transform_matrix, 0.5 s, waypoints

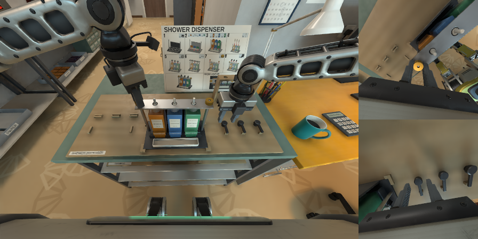R 412 -190 55, -1 1 -100, 2 -100 -1, 42. L 381 124 185, 0 1 -100, -84 -55 0, 24. Base. Head 0 52. Camera 115 0 433, 62 0 -79, 0 -100 0
right matrix: 1.000 0.018 -0.005 0.412 0.019 -1.000 0.006 -0.190 -0.005 -0.006 -1.000 0.055; gripper: 0.042
left matrix: 0.550 -0.835 -0.003 0.381 -0.835 -0.550 0.006 0.124 -0.006 -0.001 -1.000 0.185; gripper: 0.024
base: 0.000 0.000 0.000
head: 0.001 0.908

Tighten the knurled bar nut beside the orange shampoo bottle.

right matrix: 1.000 0.019 -0.005 0.412 0.019 -1.000 0.006 -0.189 -0.005 -0.006 -1.000 0.056
left matrix: 0.990 -0.141 -0.005 0.381 -0.141 -0.990 0.002 0.124 -0.006 -0.001 -1.000 0.185; gripper: 0.034
head: 0.004 0.907
